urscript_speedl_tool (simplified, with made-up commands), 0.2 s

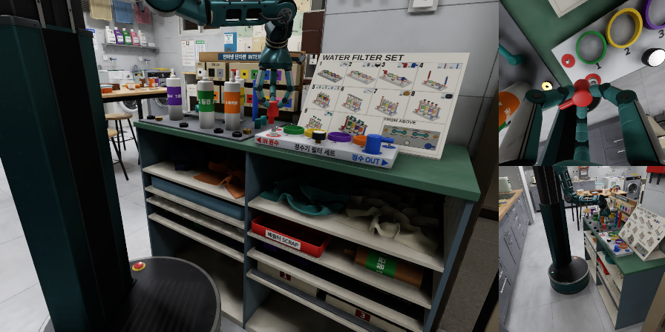R 72 102 809, 0 100 1, -2 1 -100, 25, tips 0 -21 152, 19 11 152, -18 10 151. Base. Camera 983, 1 35 94, 100 -2 0

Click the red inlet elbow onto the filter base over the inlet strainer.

speedl(in_tool([0.016, 0.096, 0.059, 0.00, -0.02, 0.08]), a=5)
rq_move(238)
set_thumb([0.000, 0.008, -0.005])
set_index([-0.007, -0.005, -0.012])
set_middle([0.007, -0.005, -0.008])
set_base([0.000, 0.000, 0.00])
